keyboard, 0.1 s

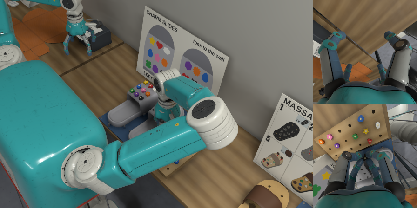R 27 962 794, 0 100 -1, -88 0 48, 11, tips 0 -12 122, 12 0 123, 0 12 123, -13 0 123. L -311 919 1188, -1 100 0, 67 0 -75, 109, tips 0 61 123, 61 0 123, 0 -61 123, -61 0 123. Base. Camera 1075, -1 73 69, 100 1 0

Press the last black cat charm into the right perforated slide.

R> a1 w23 e1 x11 L> x1
